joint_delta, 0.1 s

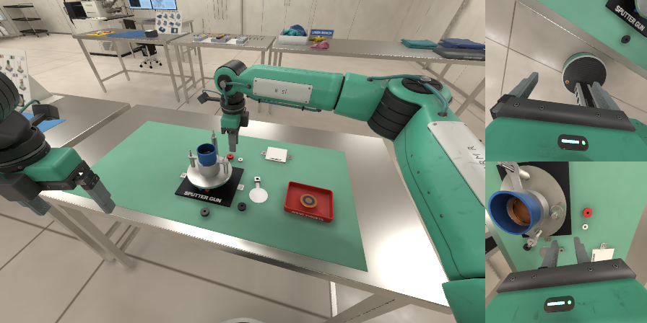R joints 100 13 -94 79 -79 90 -14, 631 11 127, -1 1 -100, 98 -19 -1, 32. L joints 106 72 -76 138 116 -105 70, 347 299 207, 0 0 -100, 0 -100 0, 110. Torso joints 548. Camera 138 -1 503, 74 -2 -68, -3 -100 0

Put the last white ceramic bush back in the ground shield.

R471493473441481469654500 L500501500501501500500500
